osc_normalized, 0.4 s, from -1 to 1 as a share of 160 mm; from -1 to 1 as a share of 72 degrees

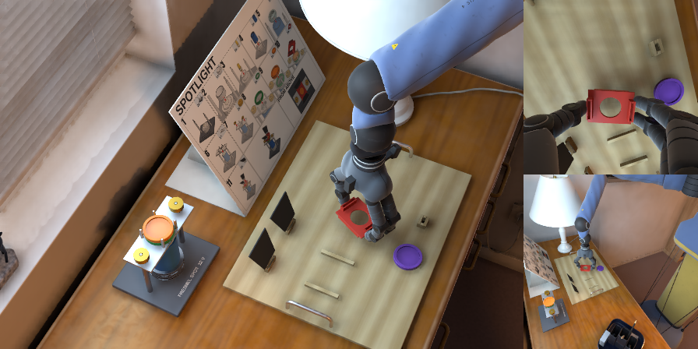R 598 -502 817, 0 0 -100, -87 49 0, 72, tips 0 -48 176, 15 46 178, -15 46 178. Base. Camera 406 408 2222, 24 -53 -81, -92 -39 -1

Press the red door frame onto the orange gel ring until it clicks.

[0.052, 0.038, 0.074, 0.000, 0.001, 0.007, 0.25, 0.000, 0.000, 0.000, 0.000, 0.000, 0.000, 0.000, 0.000, 0.000, 0.000, 0.000, 0.000]
